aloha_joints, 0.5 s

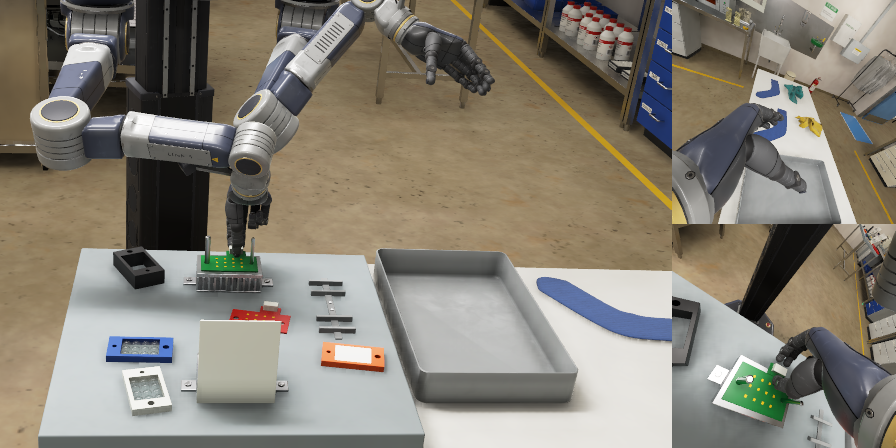R joints 22 74 -86 77 105 -97 -100, 407 -59 54, 8 -4 -100, -92 39 -9, 21, tips 14 29 125, 23 65 126, 6 65 126, -10 41 61, -22 40 56. L joints -36 71 45 134 -55 -91 34, 451 334 345, 85 -12 -51, -11 -99 5, 96, tips 15 12 123, 21 -106 124, 4 -106 125, -13 -107 122, -28 -104 102. Torso joints 587. Base. Camera 1785 -678 815, -78 46 -42, 47 88 10
[-0.629, 1.240, 0.792, 2.331, -0.951, -1.593, 0.590, 1.00, 0.015, 0.012, 0.123, 0.021, -0.106, 0.124, 0.004, -0.106, 0.125, -0.013, -0.107, 0.122, -0.028, -0.104, 0.102, 0.388, 1.290, -1.496, 1.351, 1.828, -1.692, -1.747, 0.22, 0.014, 0.029, 0.125, 0.023, 0.065, 0.126, 0.006, 0.065, 0.126, -0.010, 0.041, 0.061, -0.022, 0.040, 0.056, 0.587, 0.000, 0.000, 0.000]

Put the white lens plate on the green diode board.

[-0.603, 1.248, 0.835, 2.349, -0.875, -1.628, 0.517, 1.00, 0.015, 0.012, 0.123, 0.021, -0.106, 0.124, 0.004, -0.106, 0.125, -0.013, -0.107, 0.122, -0.028, -0.104, 0.102, 0.387, 1.308, -1.475, 1.361, 1.843, -1.712, -1.729, 0.22, 0.015, 0.029, 0.125, 0.023, 0.065, 0.126, 0.006, 0.065, 0.126, -0.010, 0.041, 0.065, -0.022, 0.040, 0.058, 0.587, 0.000, 0.000, 0.000]
